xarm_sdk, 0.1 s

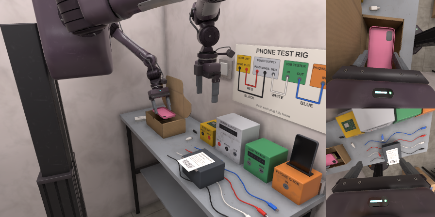R 458 -92 296, 0 0 -100, 0 -100 0, 110. L 400 303 105, 8 -41 -91, -98 -18 0, 73. Base. Camera 84 -809 546, 26 90 -35, 96 -29 -5
right.set_servo_cartesian([458.4, -91.8, 296.5, -179.9, 0.1, 0.0])
right.set_gripper_position(850)
left.set_servo_cartesian([400.2, 303.4, 104.9, -179.9, -24.9, -79.7])
left.set_gripper_position(564)
base.move(0.0, 0.0, 0.0)

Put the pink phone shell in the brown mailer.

right.set_servo_cartesian([459.0, -91.8, 296.1, -179.8, 0.2, 0.0])
left.set_servo_cartesian([400.7, 303.1, 74.9, -179.9, -24.9, -79.7])
left.set_gripper_position(474)
